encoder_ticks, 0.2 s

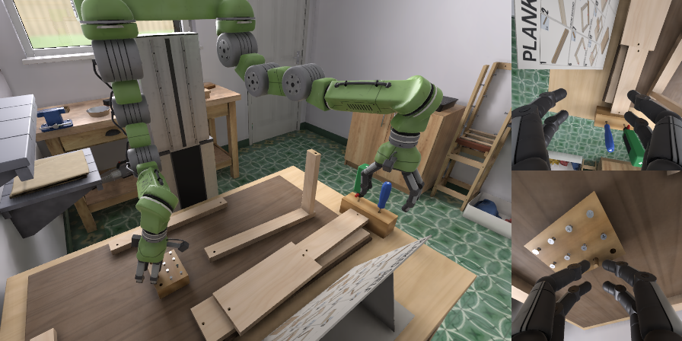R joints 9 -17 36 84 38 -139 71, 387 -310 72, -14 -24 -96, 86 -51 0, 17, tips 19 -17 147, 18 16 147, -18 16 146, -18 -16 147. L joints 5 61 24 15 43 -123 50, 706 253 289, 0 0 -100, -98 -21 0, 89, tips 18 52 147, 18 -52 147, -18 -52 147, -18 52 147. Torso joints 803. Base. Camera 963 -342 700, -70 49 -52, 58 82 -1
2148,1856,2452,3009,2480,461,2856,17,19,-17,147,18,16,147,-18,16,146,-18,-16,147,2106,2739,2317,2223,2534,644,2613,89,18,52,147,18,-52,147,-18,-52,147,-18,52,147,803,0,0,2048

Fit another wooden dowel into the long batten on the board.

2148,1860,2441,3008,2467,480,2845,17,19,-17,147,18,17,147,-18,17,147,-18,-17,147,2105,2740,2316,2223,2534,645,2612,89,18,53,147,18,-52,147,-18,-52,147,-18,53,147,803,0,0,2048
